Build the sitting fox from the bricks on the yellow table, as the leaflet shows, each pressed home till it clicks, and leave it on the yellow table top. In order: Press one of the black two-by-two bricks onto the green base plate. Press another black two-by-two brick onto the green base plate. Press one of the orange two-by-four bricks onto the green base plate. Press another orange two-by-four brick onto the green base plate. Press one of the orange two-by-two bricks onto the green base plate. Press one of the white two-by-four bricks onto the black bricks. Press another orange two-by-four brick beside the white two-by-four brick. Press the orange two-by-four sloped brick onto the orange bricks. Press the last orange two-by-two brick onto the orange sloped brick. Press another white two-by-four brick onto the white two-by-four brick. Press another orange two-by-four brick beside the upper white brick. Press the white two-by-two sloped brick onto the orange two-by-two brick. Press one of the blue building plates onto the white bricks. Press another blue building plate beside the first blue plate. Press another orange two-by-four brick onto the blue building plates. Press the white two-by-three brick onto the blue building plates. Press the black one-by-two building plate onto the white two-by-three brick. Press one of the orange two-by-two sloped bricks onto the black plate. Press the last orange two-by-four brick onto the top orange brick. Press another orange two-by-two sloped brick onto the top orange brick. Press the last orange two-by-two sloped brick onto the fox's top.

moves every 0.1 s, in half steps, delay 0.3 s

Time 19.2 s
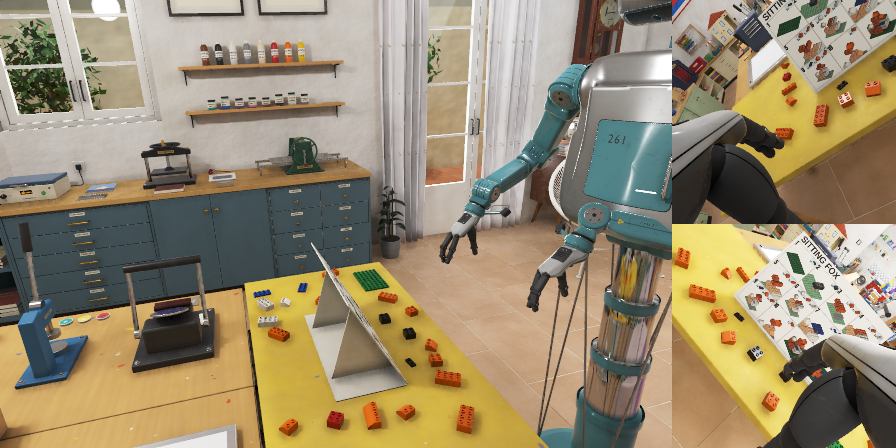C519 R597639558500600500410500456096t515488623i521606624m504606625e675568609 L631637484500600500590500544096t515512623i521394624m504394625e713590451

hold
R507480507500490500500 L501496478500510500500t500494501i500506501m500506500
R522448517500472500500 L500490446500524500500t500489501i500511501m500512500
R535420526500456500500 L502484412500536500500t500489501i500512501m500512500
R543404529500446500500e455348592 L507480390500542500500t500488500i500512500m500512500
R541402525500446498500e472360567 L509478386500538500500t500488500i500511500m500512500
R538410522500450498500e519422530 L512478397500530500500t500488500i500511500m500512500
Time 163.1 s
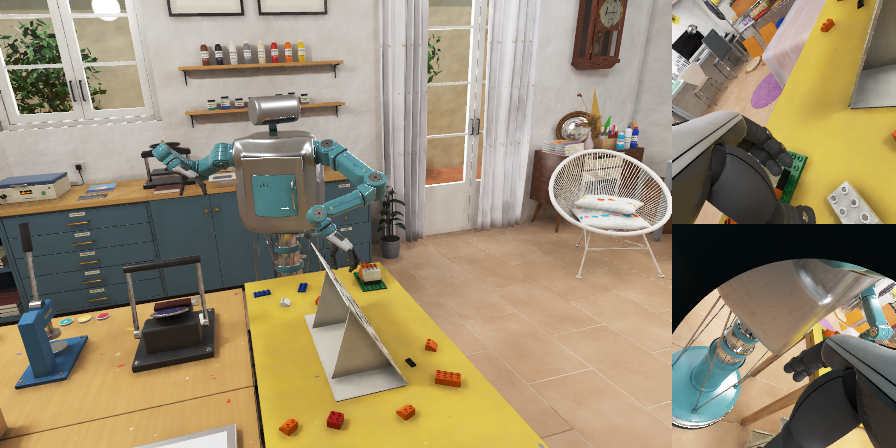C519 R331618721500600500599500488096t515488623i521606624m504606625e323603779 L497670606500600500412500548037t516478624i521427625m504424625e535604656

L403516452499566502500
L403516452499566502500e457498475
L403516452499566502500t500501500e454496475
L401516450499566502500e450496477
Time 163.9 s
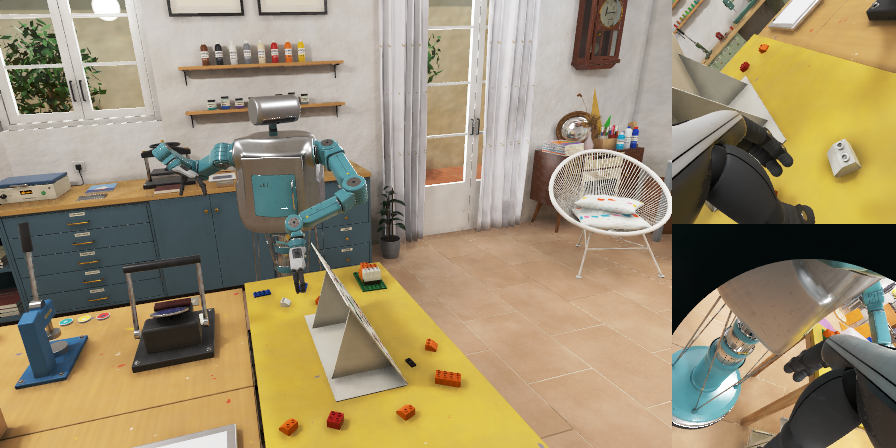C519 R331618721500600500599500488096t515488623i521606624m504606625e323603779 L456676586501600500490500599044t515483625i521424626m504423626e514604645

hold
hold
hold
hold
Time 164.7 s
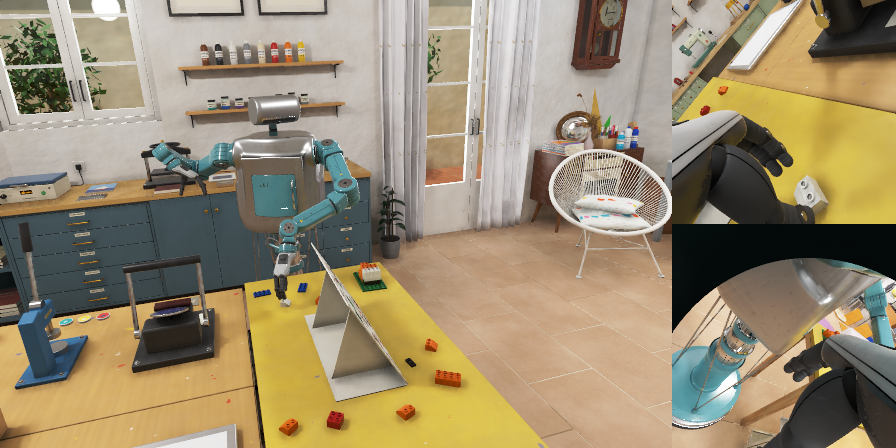C519 R331618721500600499599500488096t515488623i521606624m504606625e323603779 L448678582500600500509500600044t515483625i521424626m504423626e509605644

L500522500t500494500i500505500m500506500
Li500505500
L500500500t500495500i500505500m500506500
Lt500495500i500506500m500506500
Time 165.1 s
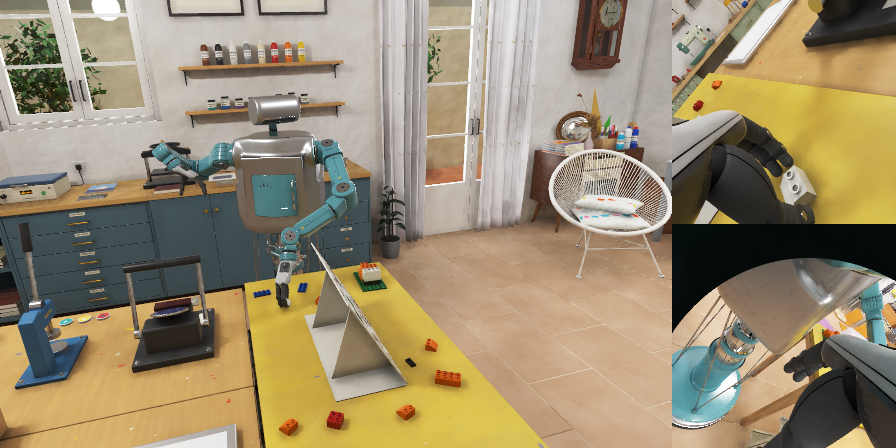C519 R331618720500600500599500488096t515488623i521606624m504606625e323603779 L449686582500600500509500600039t515480625i521426626m504426626e507609645

Lt500495500i500506500m500506500
Lt500500499i500506500m500501500
Lt501494499i500503499m500502499
Lt501488497i500505498m500503498
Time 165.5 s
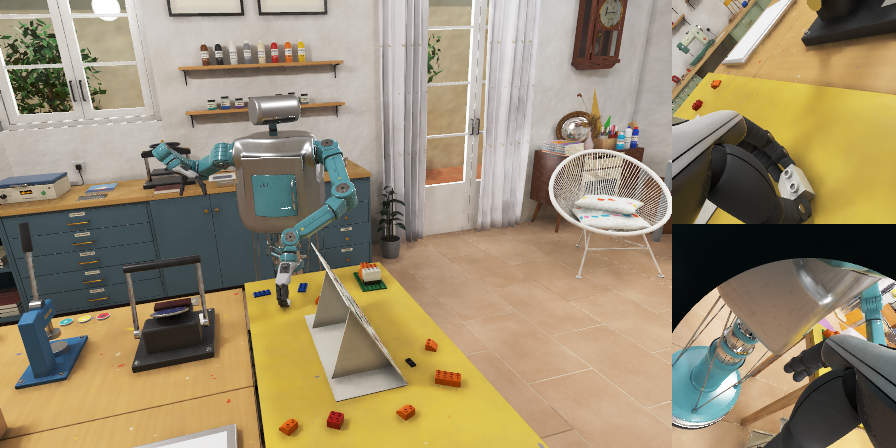C519 R331618721500600500599500488096t515488623i521606624m504606625e323603779 L449686582500600500509500600029t515476625i521432626m504432626e507609645

Lt502483496i500507497m500505498
L502496501500502500500
L512474508500506500500t501485496i499509497e527480496
L526454519500512500500i499509498e555464500
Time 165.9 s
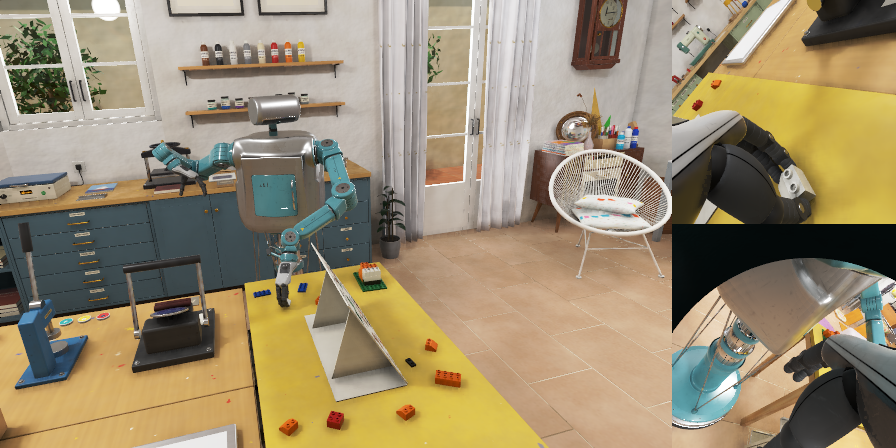C519 R331618721500600500599500488096t515488623i521606624m504606625e323603779 L449686582500600500509500600027t515475624i521433625m504433625e507609645

L560458543500528500500m501506498
L591474566500542500500
L608484579503550499500
L610486580503552499500
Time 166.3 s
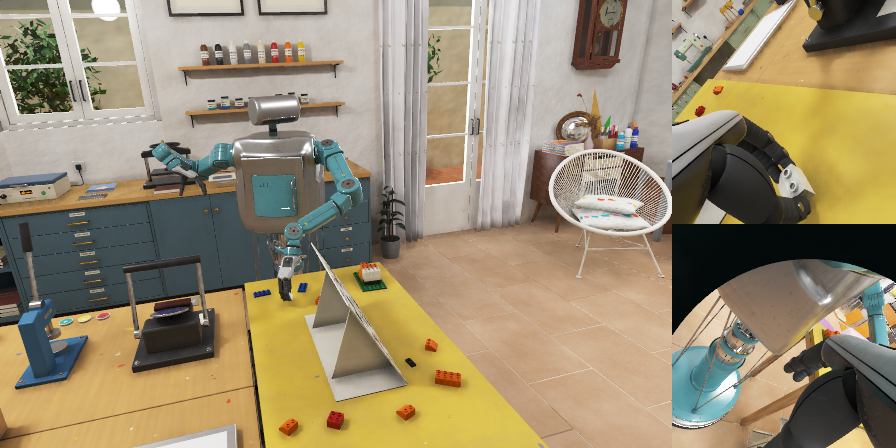C519 R331618720500600500599500488096t515488623i521606624m504606625e323603779 L455679586500600499519501598027t515474624i521432625m504433625e518604646

L609488582502554501500e606440571
L607490581502552501500
L591490569502544501500
L574492555503536499500
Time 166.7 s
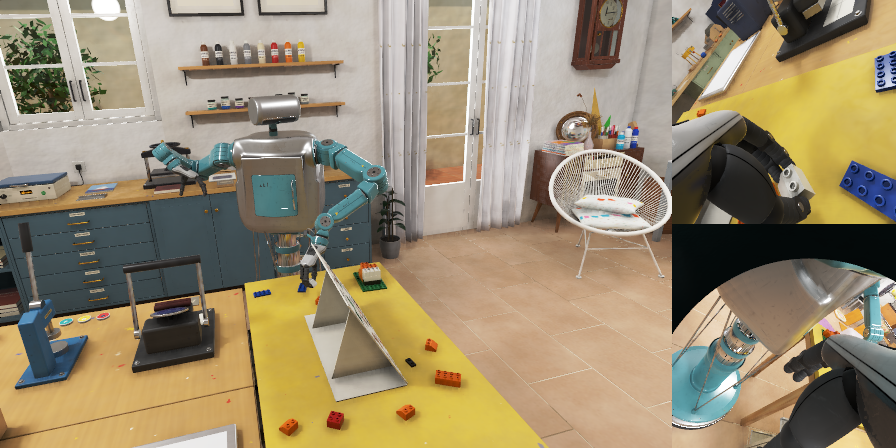C519 R331618720500600499599500488096t515488623i521606624m504606625e323603779 L480676605500600499557500582027t515474624i521433625m504433625e543594660

L565494547503530499500
L562494545503528499500
L561494546500528500500
L559492545500530500500e533506564
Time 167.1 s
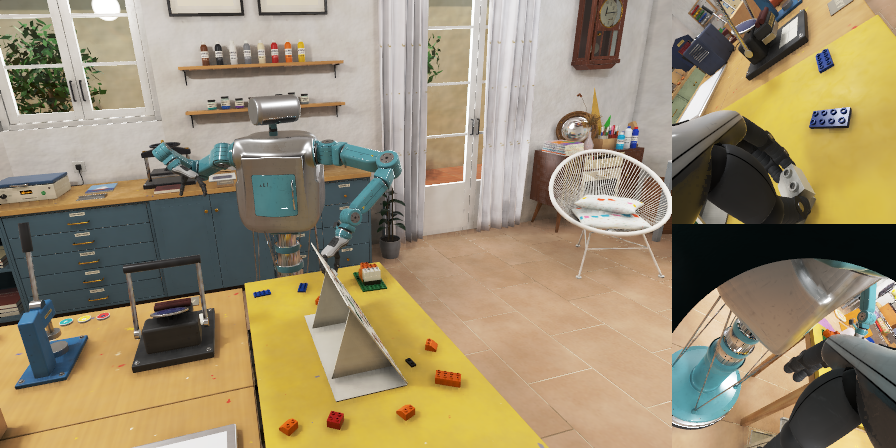C519 R331618720500600499599500488096t515488623i521606624m504606625e323603779 L494674615500600500574500567027t515474624i521433625m504433625e554584671

L559492545502530501500e528514563
L576492556502536501500e526504567
L593490567500544500500
L586496563500542500500
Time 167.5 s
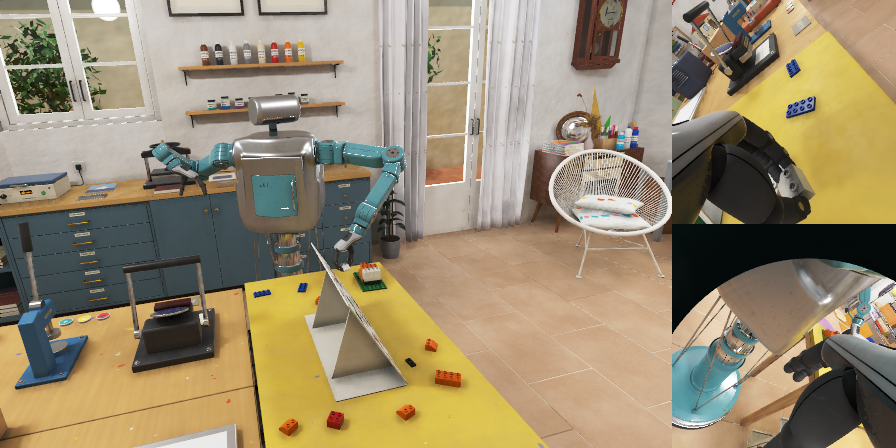C519 R331618721500600499599500488096t515488623i521606624m504606625e323603779 L507672625500600500586500551027t515474624i521433625m504433625e561583683

L562506547500532500500
L534510524500518500500
L513506509
hold
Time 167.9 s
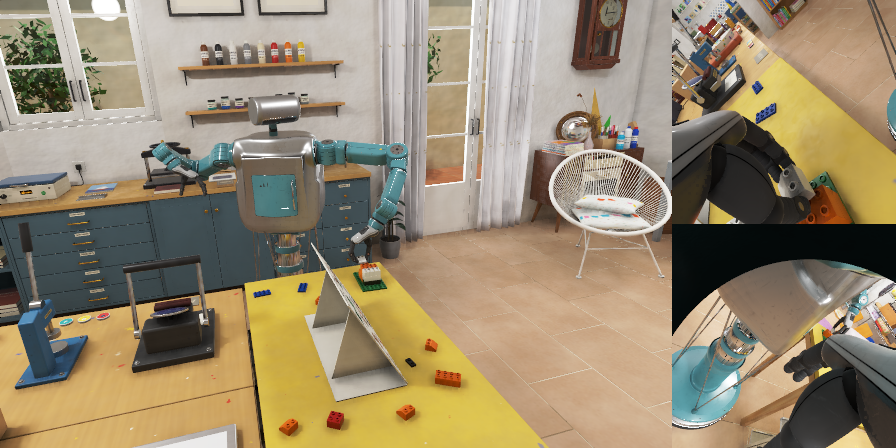C519 R331618721500600499599500488096t515488623i521606624m504606625e323603779 L523672637500600500597500526027t515474624i521433625m504433625e565582694

hold
hold
L498504496500508500500
L498508496499514502500
L498508496t500486497i500510498
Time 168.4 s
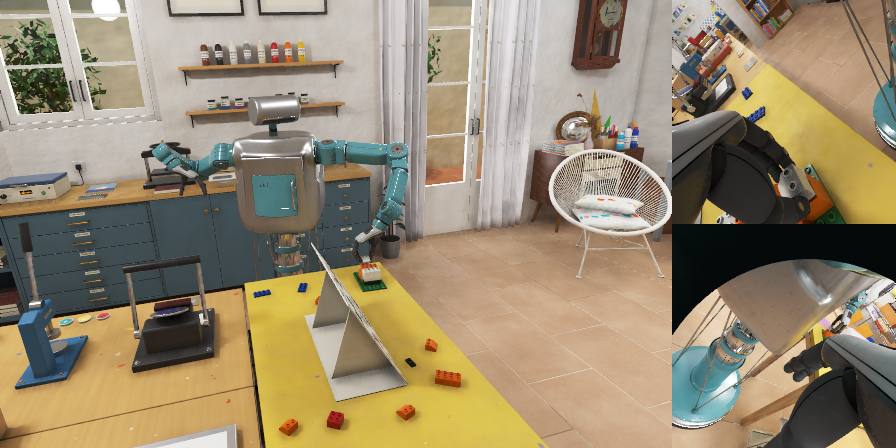C519 R331618721500600500599500488096t515488623i521606624m504606625e323603778 L525672638500600500597500523027t515474624i521433625m504433625e565582695

L499506497
L498506499
L497506501
L500506500
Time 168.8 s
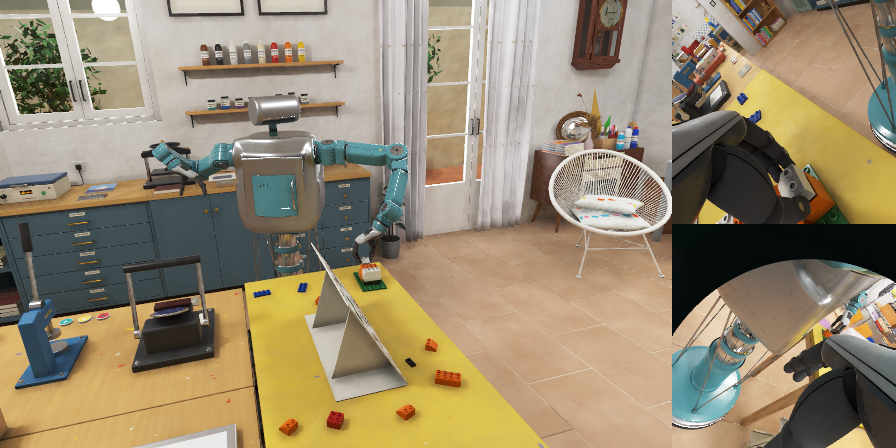C519 R331618720500600500599500488096t515488623i521606624m504606625e323603778 L525674638499600499599501517027t515474624i521433625m504433625e564583692

hold
hold
L500502500
L500498500
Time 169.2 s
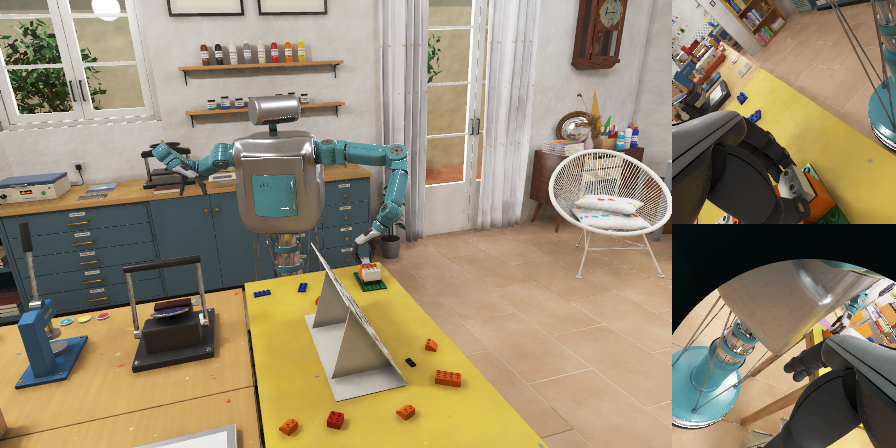C519 R331618721500600499599500488096t515488623i521606624m504606625e323603778 L524674638499600499599501517027t515475624i521434625m504433625e564583692

L497498501501498498500
L497498501500494500500
L497500501500494500500
L499504502
L500506500
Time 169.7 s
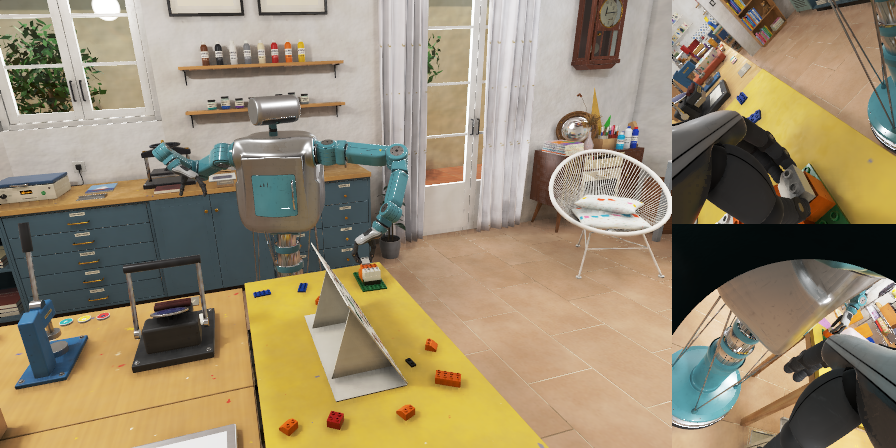C519 R331618720500600500599500488096t515488623i521606624m504606625e323603778 L524674638500600500598500518027t515475624i521434625m504433625e564582693

L502506501
L502506501
hold
hold
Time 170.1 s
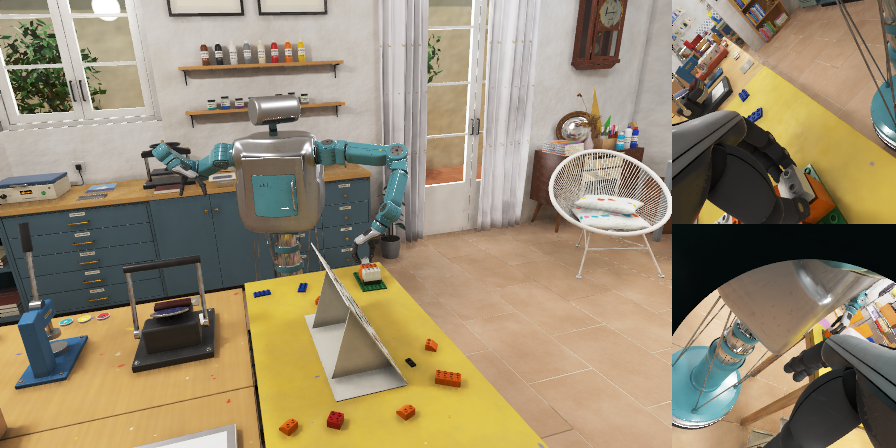C519 R331618721500600499599500488096t515488623i521606624m504606625e323603778 L524674638500600500598500520027t514475624i521434625m504433625e564582693

L500502500t502485497m500505499
L500498500
hold
L502500501502498501500
hold
L502504501500498500500
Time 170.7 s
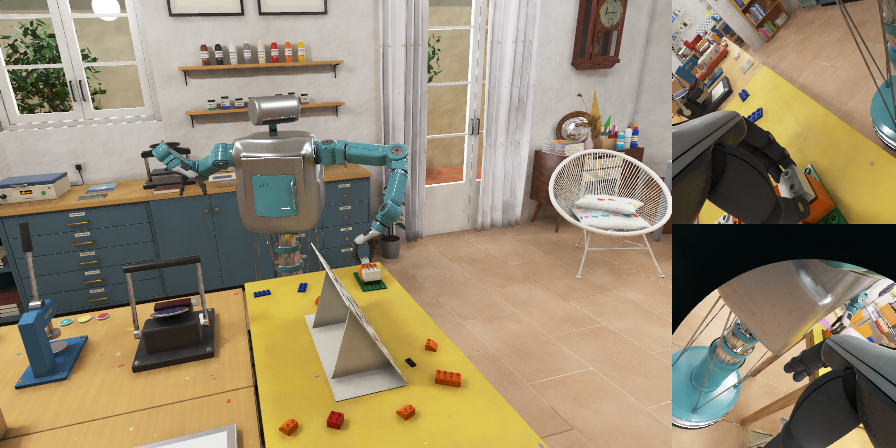C519 R331618720500600500599500488096t515488623i521606624m504606625e323603778 L524674638500600500598500520027t515475625i521433626m504433626e564582693

L500506500
L500506500
hold
hold
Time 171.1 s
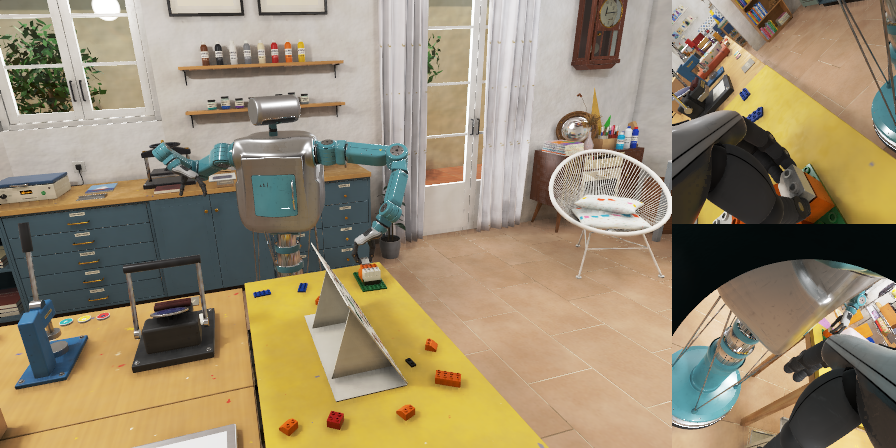C519 R331618721500600499599500488096t515488623i521606624m504606625e323603778 L524674638500600500598501521027t515475625i521434626m504433626e564582693

L500508500t503477493i499513496m500508497
L502510501t504473490i499516494m500509496
L502514501t504471490i499518494m500511497
L500518500
L500520500
L502520501
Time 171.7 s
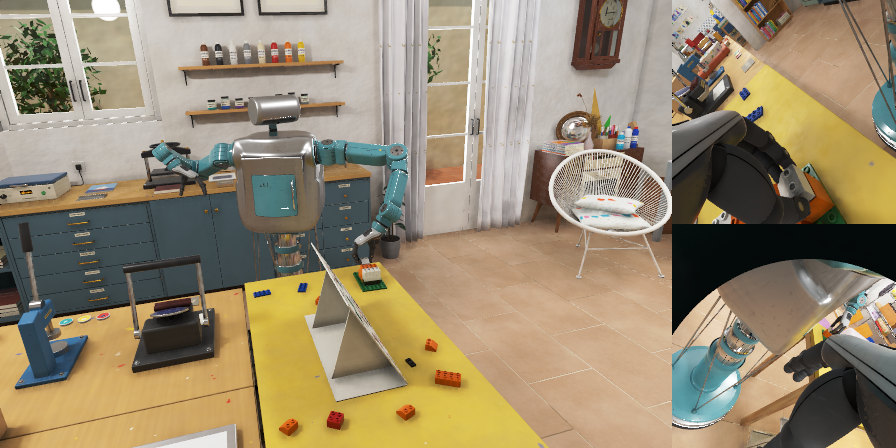C519 R331618721500600499599500488096t515488623i521606624m504606625e323603778 L524675638499600500598501521026t515474624i521434625m504433625e564583692

L502522501
hold
hold
L502510501
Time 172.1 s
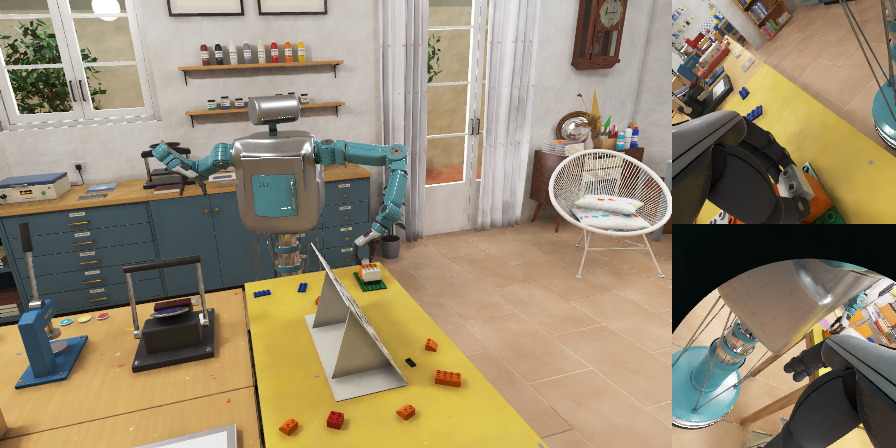C519 R331618721500600499599500488096t515488623i521606624m504606625e323603779 L524675638499600499598501522025t515475624i521434625m504434625e564583692

L502500501t502478493i499513496m500508497
L502500501t501492499i500505499m500503499
Lt500501500i500499500m500500499
Lt500501500m500499500
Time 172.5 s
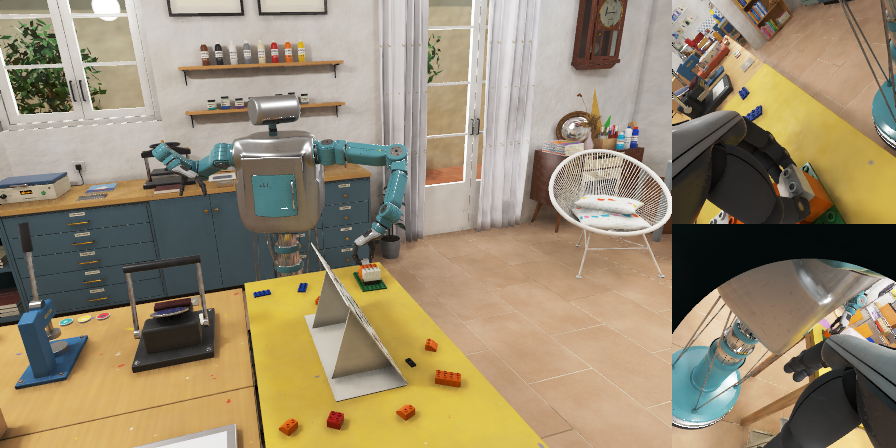C519 R331618721500600499599500488096t515488623i521606624m504606625e323603779 L524675638500600500598500521026t515475624i521434625m504434626e564583692

Lt500501500i500499500m500498500
Lt500502500i500498500m500498500
Lt500505500i500495500m500494500
Li500494500
Lt501502500i500496500m500497500
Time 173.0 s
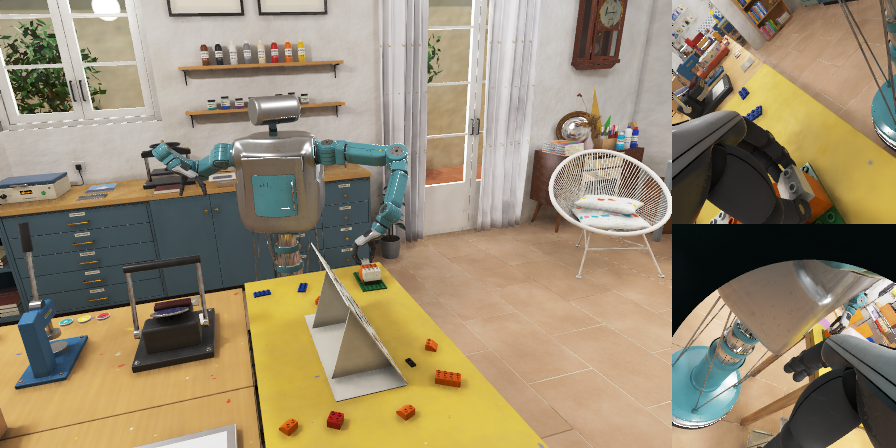C519 R331618721500600500599500488096t515488623i521606624m504606625e323603778 L524675638500600500598500521030t515477625i522432625m504431626e564583692

hold
L500496500
L500476500t500499500
L500456500
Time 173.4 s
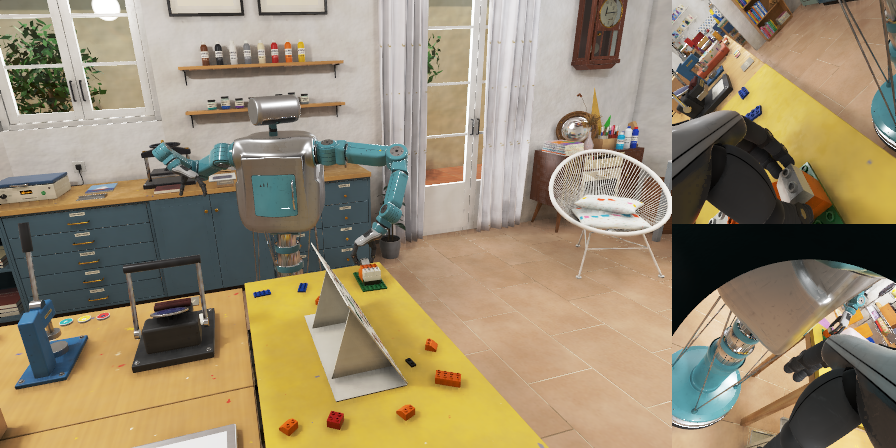C519 R331618721500600500599500488096t515488623i521606624m504606625e323603778 L524675638500600500598500522039t515481625i522426625m504426626e564583692

L500464500
hold
hold
hold
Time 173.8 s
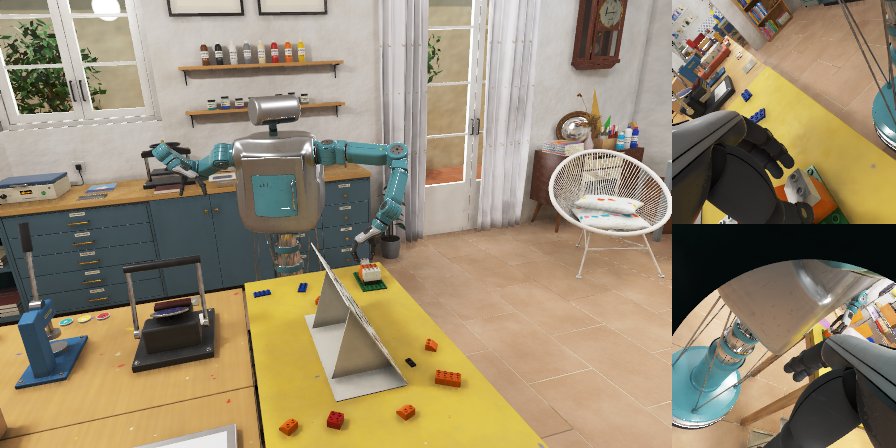C519 R331618721500600499599500488096t515488623i521606624m504606625e323603778 L524669638500600500598500521039t515480625i522426625m504426626e565581696

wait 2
Lt500503501i499495501m500504498
Lt499513502i497485502m501517487
Lt500523501i496478501m502529467
Lt500525498i495475497m502523458
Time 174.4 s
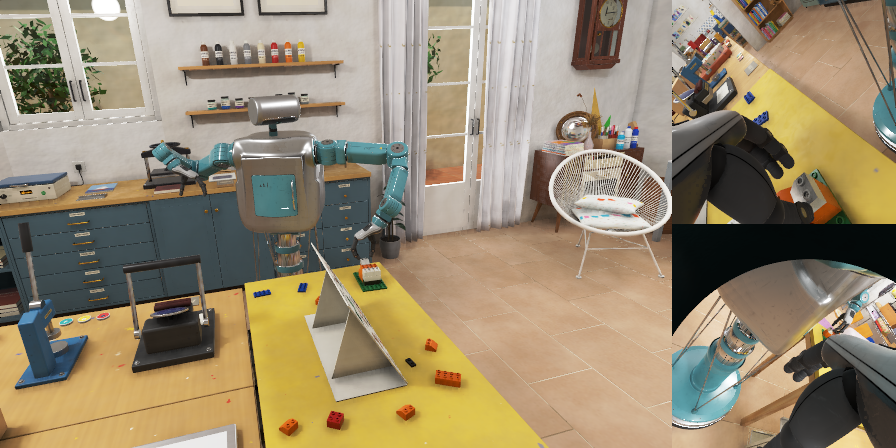C519 R331618721500600500599500488096t515488623i521606624m504606625e323603778 L524669638500600500598500521039t515480625i522426625m504426625e565581696

Lt500520496i496483496m502511465
Lt500511497m501503485
Lm500501494
Lm500500497
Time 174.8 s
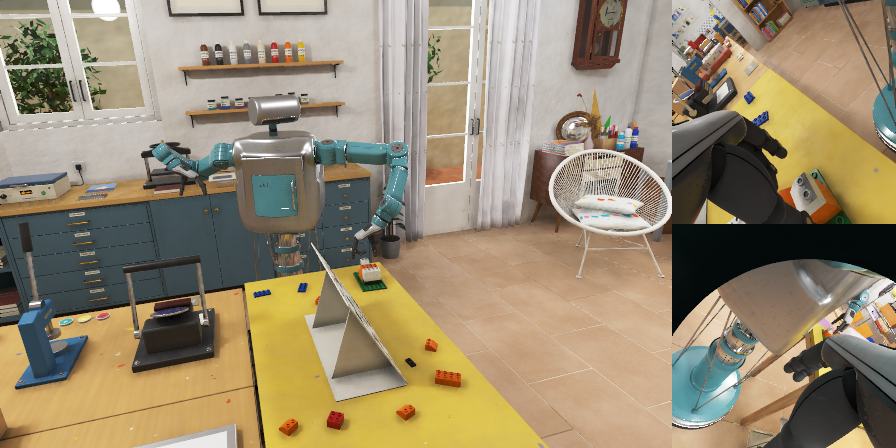C519 R331618721500600500599500488096t515488623i521606624m504606625e323603778 L524669638500600500598500521062t515504625i517400626m506456587e565581696

L494500498500498500500t500493501i500503501
L467494488500492500500t500487502i500508502
L436490478500484500500t500485500i500511502m500500499
L407494466500476500500t500488495i500512500
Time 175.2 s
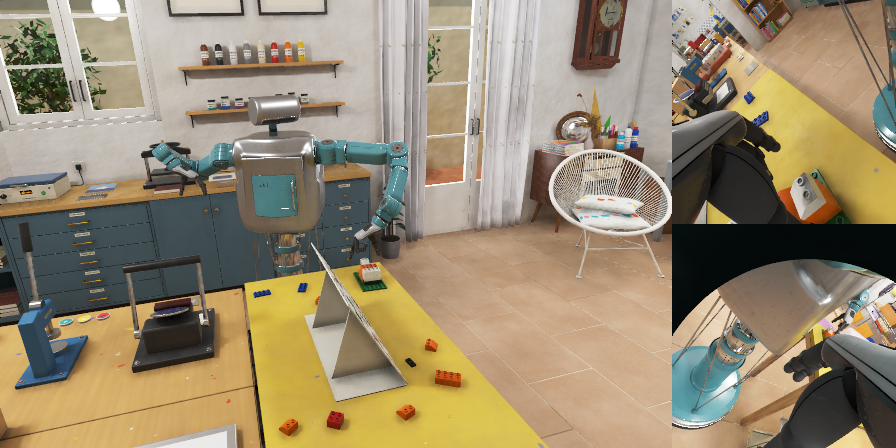C519 R331618721500600500599500488096t515488623i521606624m504606625e323603778 L524669638500600500598500522071t515512623i515394624m506457575e565581696

L391500463500470500500t500489489i500511494
L387506461500470500500t501489484i500510490
L391512463500470500500t501491487i501511483
L392516464500472500500i501510487
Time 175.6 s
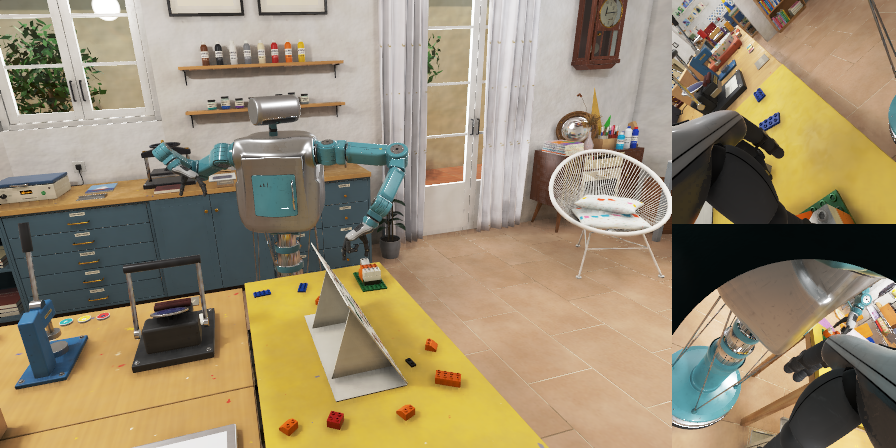C519 R331618721500600500599500488096t515488623i521606624m504606625e323603778 L509668633500600500594500534046t515494622i515409625m506456574e563583689

L391516463497472501500t500496497i500503493e458542432
L389516462497470501500t500497499i500503498
L387518461500468500500
L385518457500466500500t500496499i501505499m500500498
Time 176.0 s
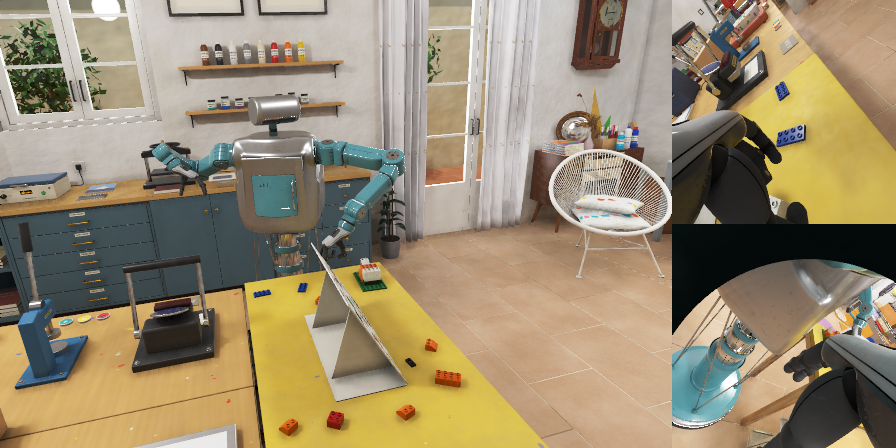C519 R331618720500600500599500488096t515488623i521606624m504606625e323603778 L483671624500600500584500554028t516483607i516424608m506456574e555589673

L384520458498466499500t500499500i500501500m499500500
L384520458498468499500t500497499i500503499m500500499
L384520458498468499500t500501500i500499500m500500501
L384520458498468499500e383550456
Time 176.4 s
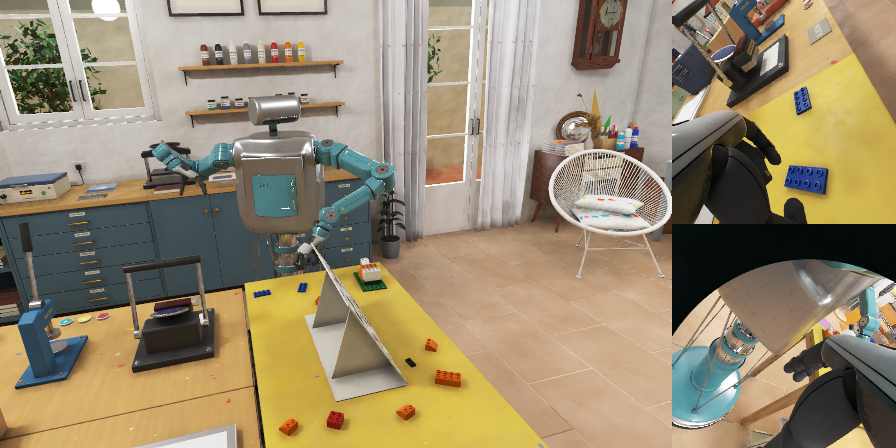C519 R331618720500600500599500488096t515488623i521606624m504606625e323603778 L462674617500600501572500570023t516480606i517427607m506456573e539602659

L386520460500468500500e376542463
L403520466498472499500e389532476
L430524476498478499500
L461520487
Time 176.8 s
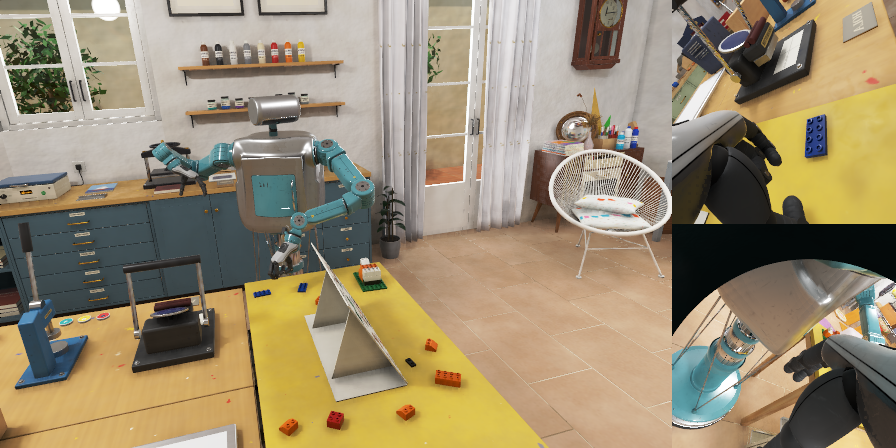C519 R331618720500600500599500488096t515488623i521606624m504606625e323603778 L438678608500600500555500584024t516480606i517426607m506456574e515613650

L487510494500494500500
L499502497
hold
hold
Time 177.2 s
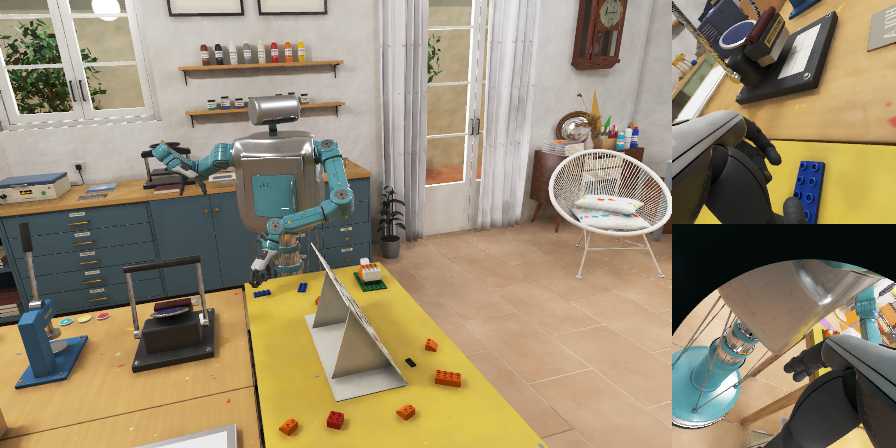C519 R331618720500600500599500488096t515488623i521606624m504606625e323603778 L424682603500600500543500590024t516480606i517426607m506456574e503616648

hold
hold
L503502499
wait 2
L500504500
L501518498
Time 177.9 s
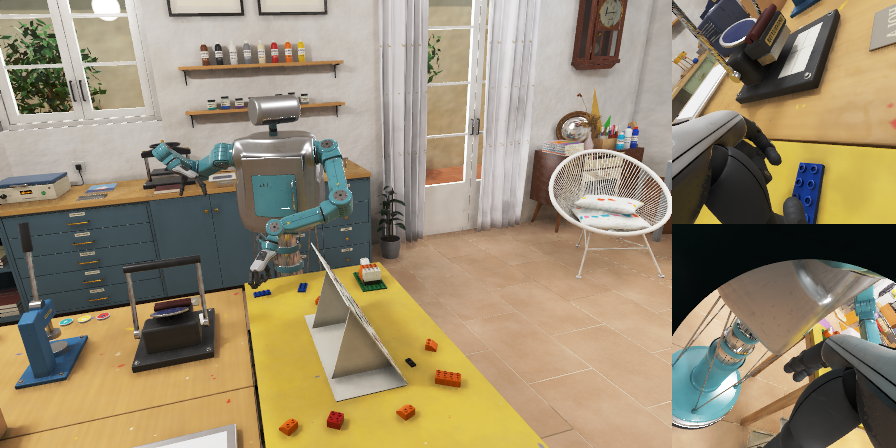C519 R331618721500600500599500488096t515488623i521606624m504606625e323603778 L425682603500600500543500590024t516480606i517426607m506456574e503617648

L501534498500502500500
L501540498
L500534500
L500520500
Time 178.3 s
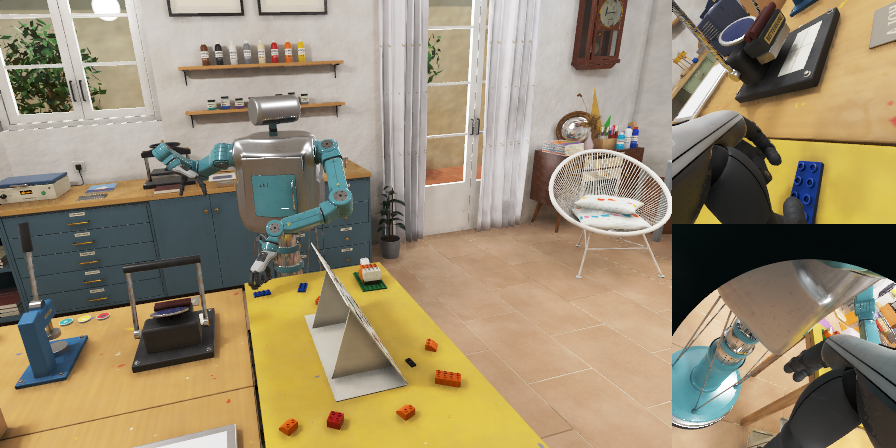C519 R331618721500600500599500488096t515488623i521606624m504606625e323603778 L425684603500600500543500590024t516480606i517426607m506456574e502618649

hold
L502502501
Lt501498500i500502501
Lt501496500i500504501
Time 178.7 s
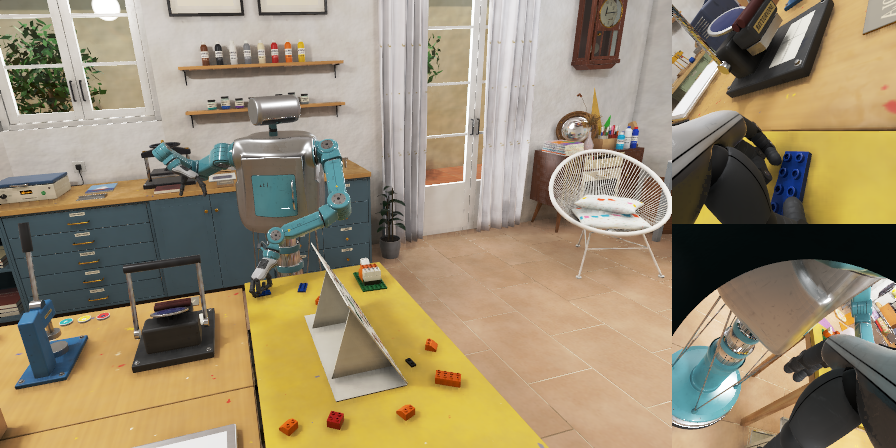C519 R331618721500600500599500488096t515488623i521606624m504606625e323603778 L425690603500600500544500590024t516480606i517426607m506456574e501620650

Li500504501
Lt500496500i500505500
Li500505500
Lt500498500i500505500
Li500500501
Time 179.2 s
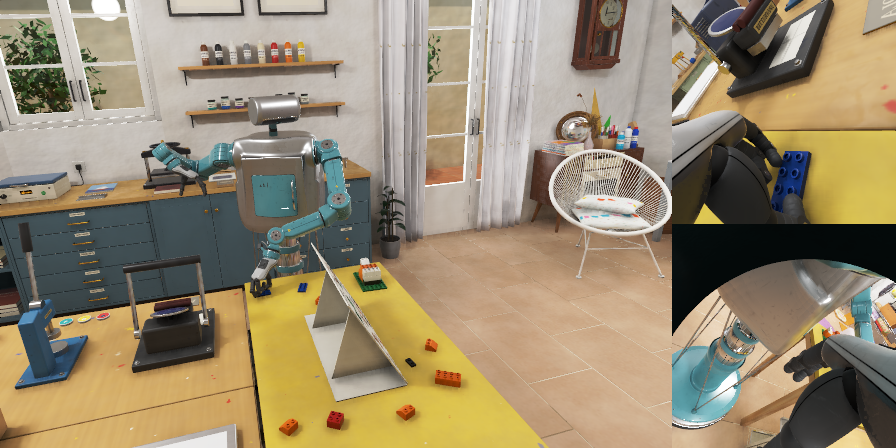C519 R331618721500600500599500488096t515488623i521606624m504606625e323603778 L425690603500600500543500590019t517477606i517430607m506456574e501620650

Li500502499m500500499
Lt500499499i500503499m500500498
L500496500t500497499i501505499m500500497
L500488500m500500497
L500478500m500500497
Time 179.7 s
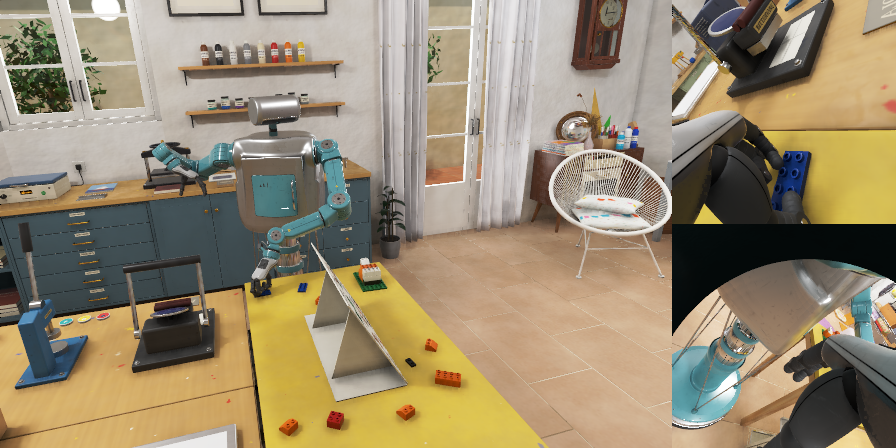C519 R331618721500600500599500488096t515488623i521606624m504606625e323603778 L425690603500600500543500590016t517475606i517432607m506456573e501620650

L500476500t500496498m500500497
L501484498m500500497
Lt500497499m500500497
L498498499m500500497
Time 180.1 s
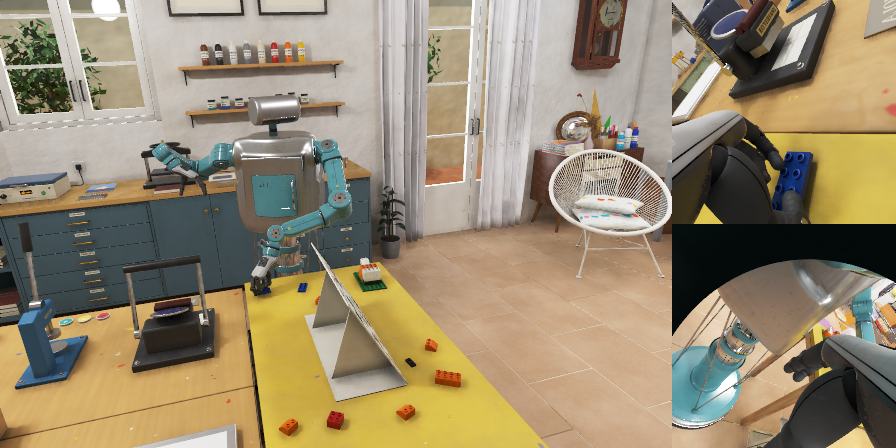C519 R331618721500600500599500488096t515488623i521606624m504606625e323603778 L425687603500600500543500590015t517475607i517433608m506456569e502619650

Lm500500497
hold
Lm500499498
hold
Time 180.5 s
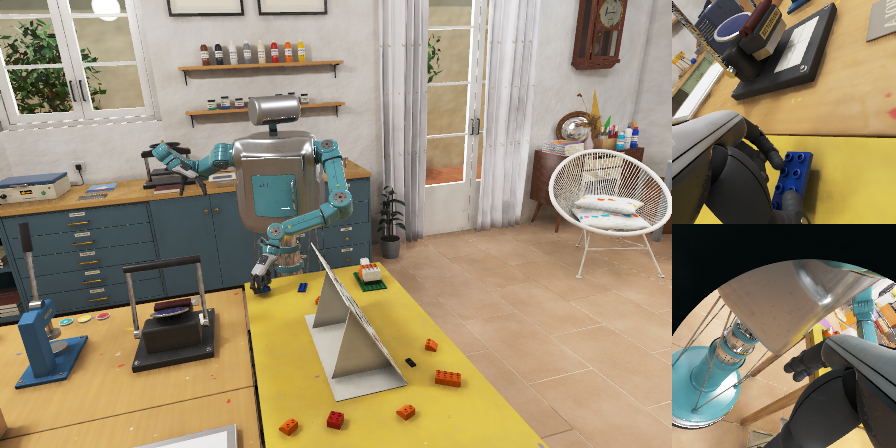C519 R331618721500600500599500488096t515488623i521606624m504606625e323603778 L425686603500600500543500590015t517474607i517433608m506456565e502619650

L497500501
hold
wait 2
L521480504500510500500e529480492
L543460507500520500500
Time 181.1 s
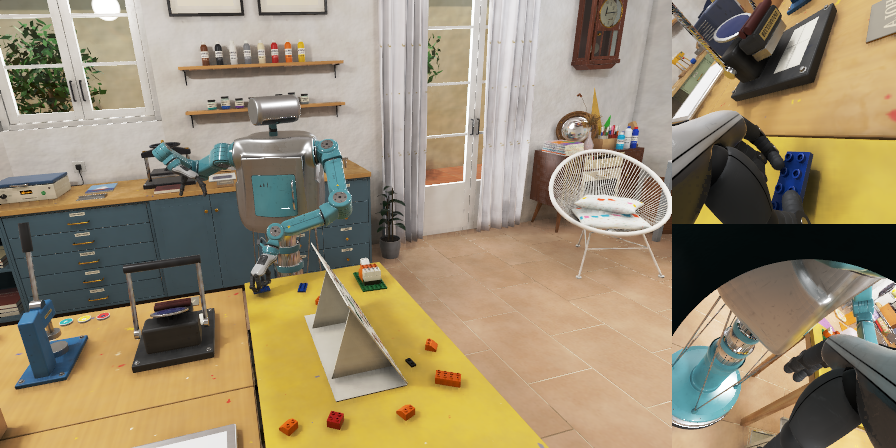C519 R331618721500600500599500488096t515488623i521606624m504606625e323603778 L425686603500600500543500590015t517474607i517433608m506455564e502619650

L564464508500526500500i501506497m500500499
L572480511501532498500t501496498
L576490508501534498500t501495498i501507497
L576490508502536501500t500493497i501508496
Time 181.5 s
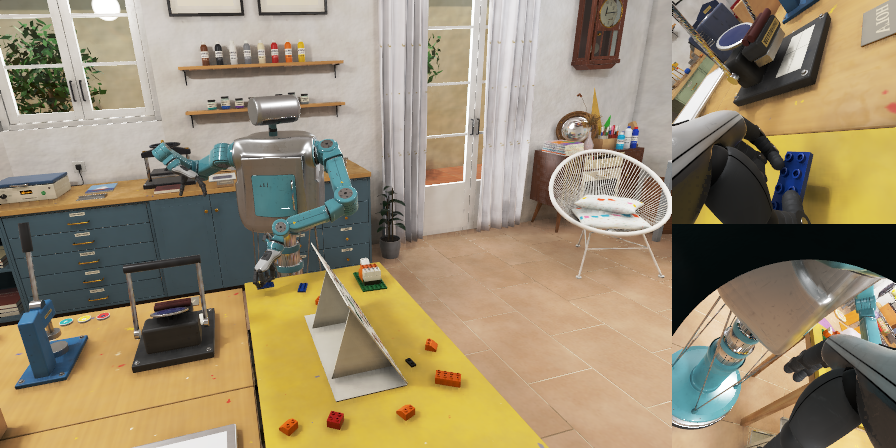C519 R331618721500600499599500488096t515488623i521606624m504606625e323603778 L432680604500600500554500584015t517475607i517433608m506455563e512613649

L577492509502536501500i501509496e568450513
L578492512503536499500t500491497i502510496
L576492511503534499500
L576490511503534499500
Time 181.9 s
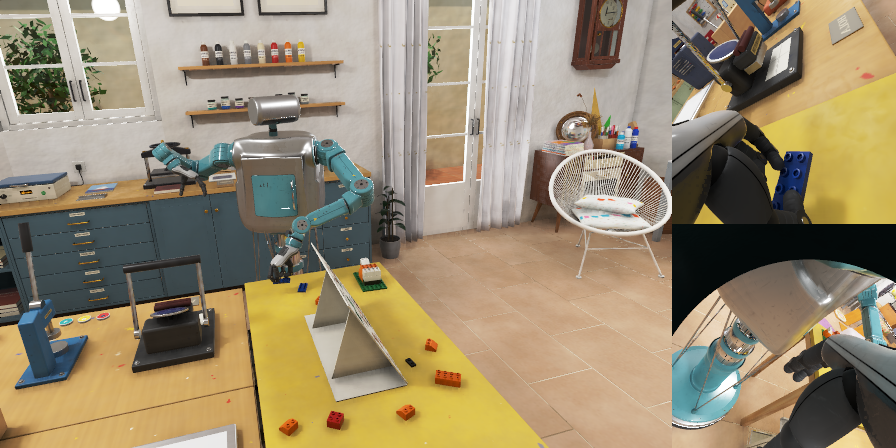C519 R331618721500600499599500488096t515488623i521606624m504606625e323603778 L448678606500600500573500568015t517475607i517433608m506455563e528605652

L577490509502536501500t501491497i501509497
L577492509500536500500t500495498i500504499
L577492509501536498500t500505502i499498504m500501512
L576492511503536499500t500502503i500500504
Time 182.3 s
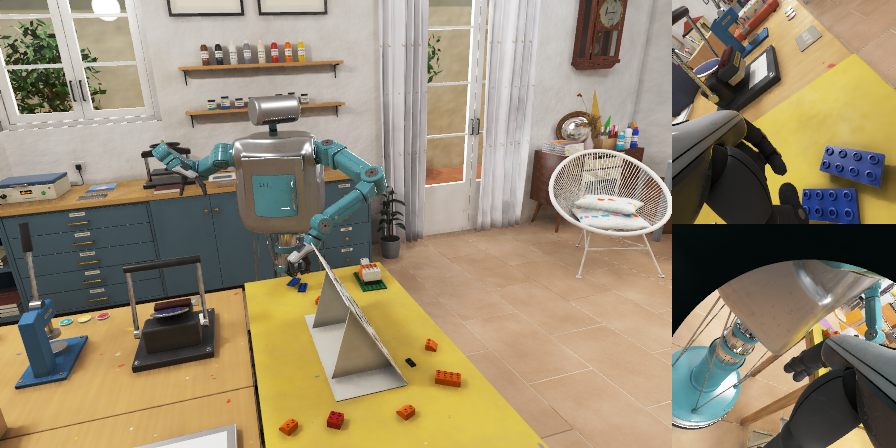C519 R331618721500600499599500488096t515488623i521606624m504606625e323603778 L464676609500600501588499548002t518466604i519443604m506455563e538595656

L575492513502536501500t500500503i500501503
L573490512502536501500t500497501i500504501
L574490510502536501500t500496500i500505500
L574490510500536500500t500496500i500505500
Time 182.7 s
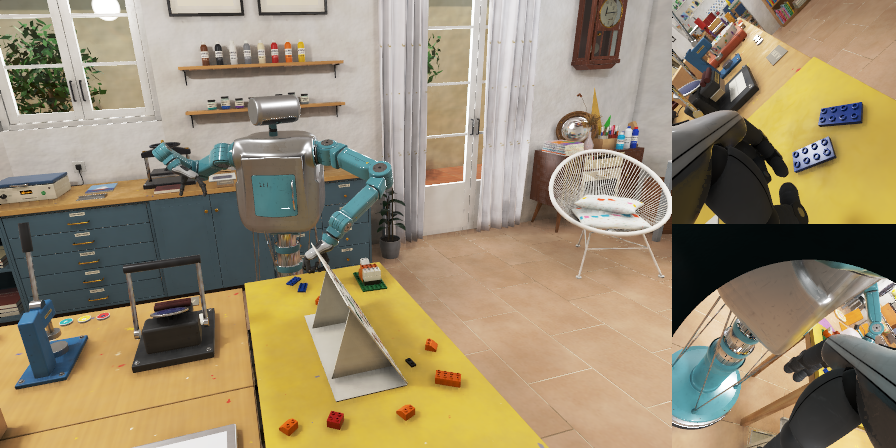C519 R331618720500600499599500488096t515488623i521606624m504606625e323603778 L481674611501600501597499524002t518467607i519443608m506457574e545594662

L576492511500536500500t500496500e511492509
L577492509500536500500
L577492509501536498500t500496499
L576492511503534499500t500495499
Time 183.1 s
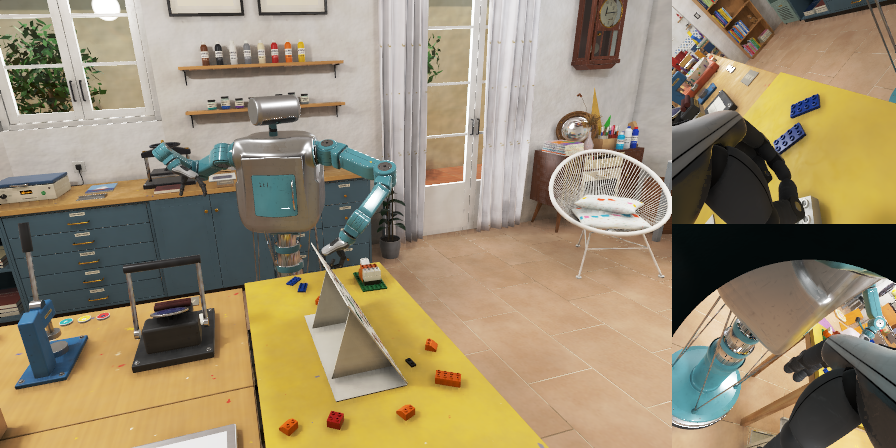C519 R331618721500600499599500488096t515488623i521606624m504606625e323603778 L498672613500600501600500495000t518462607i519448608m506456574e549594666

L574492510503534499500t500499499i500502499
L574494510500536500500t500496497i501505496m500500498
L574496510501536498500t501492495i502509494m500500497
L574498510501534498500t501491495i502509494m500500497
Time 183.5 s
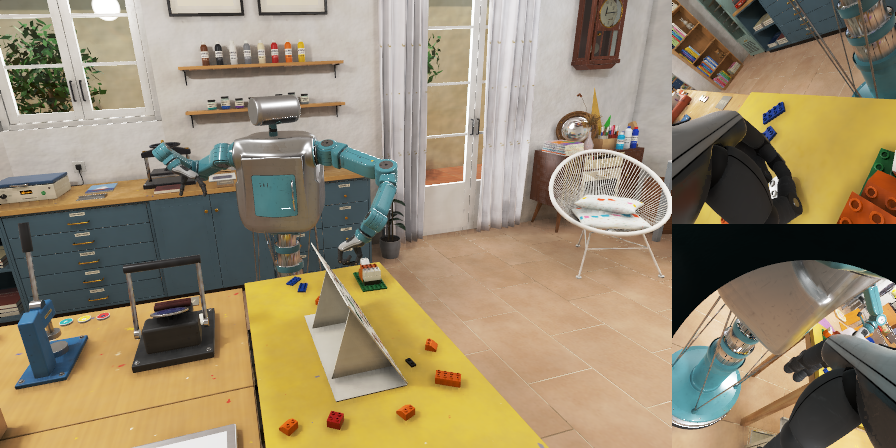C519 R331618721500600499599500488096t515488623i521606624m504606625e323603778 L513670615500600501596500474000t518460607i519448609m506456574e550594667

L567504507501530498500m500500497
L555512507501526498500m500500497e485502483
L531510503501516498500m500500497
L512504500m500500497
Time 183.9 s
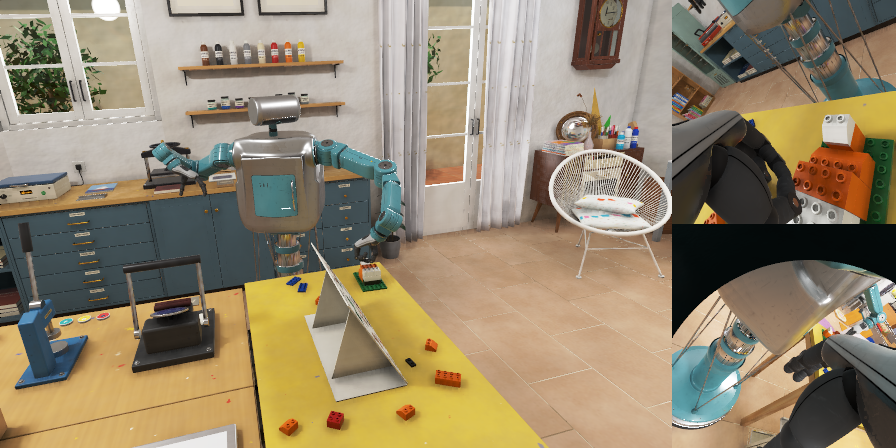C519 R331618721500600499599500488096t515488623i521606624m504606625e323603778 L528670618500600501587500451000t517460606i519450607m506456571e548594665

Lm500500497
L500500500m500500497
Lm500500497
L483500501500494500500t501494496i501505496m500500499
